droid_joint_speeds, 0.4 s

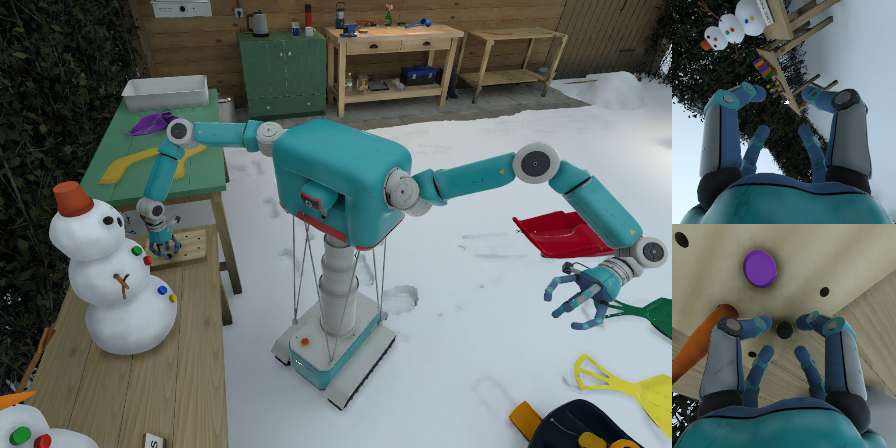R joints 72 76 -113 81 108 -43 -44, 428 -526 59, 1 1 -100, 58 81 1, 41, tips 0 -27 123, 27 0 123, 0 27 123, -26 0 123. L joints 44 134 -117 72 36 93 72, 151 712 417, 82 -39 -42, -49 -11 -86, 56, tips 0 34 123, 34 0 123, 0 -35 123, -35 0 123. Torso joints 385. Base. Camera 835 623 1028, -62 -48 -62, -62 79 1

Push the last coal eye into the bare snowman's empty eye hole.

[-0.08, -0.06, 0.03, -0.08, 0.01, 0.03, -0.03, 0.68, 0.000, 0.000, 0.000, 0.000, 0.000, 0.000, 0.000, 0.000, 0.000, 0.000, 0.000, 0.000, 0.00, 0.01, 0.01, 0.00, 0.00, 0.00, 0.01, 0.56, 0.000, 0.000, 0.000, 0.000, 0.000, 0.000, 0.000, 0.000, 0.000, 0.000, 0.000, 0.000, -0.004, 0.000, 0.000, 0.000]
